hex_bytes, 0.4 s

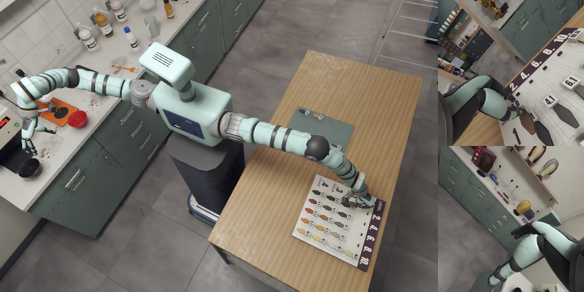R -745 784 513, 0 100 0, -48 0 -88, 81, tips 13 -10 103, 18 89 104, 3 90 105. L 493 1262 376, -7 100 1, -88 -7 47, 6, tips 13 -25 105, 13 -51 106, 6 -37 53. Base. Camera 2213, -10 86 50, 99 12 0

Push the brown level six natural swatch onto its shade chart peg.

800800800800800800000800800800800800800800800800BC262884880680B821FFF800800800800800800800800800800800800
